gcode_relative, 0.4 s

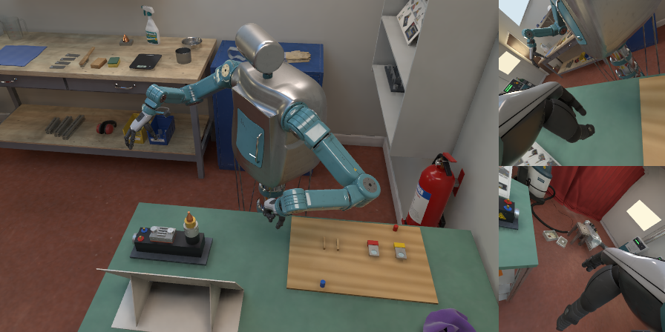R 472 -314 223, 0 0 -100, 100 0 0, 96, tips 15 -12 123, 21 106 124, 4 106 125. L 249 363 193, 1 -1 -100, -10 99 -1, 12, tips 15 -28 124, 15 -66 125, 6 -44 75. Base. Camera 849 1172 1283, -41 -66 -64, -84 54 -1

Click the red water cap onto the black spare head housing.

T2 G91 G1 X-79.9 Y26.7 Z-13.6 A0.2 B0.2 C15.5 S11.7
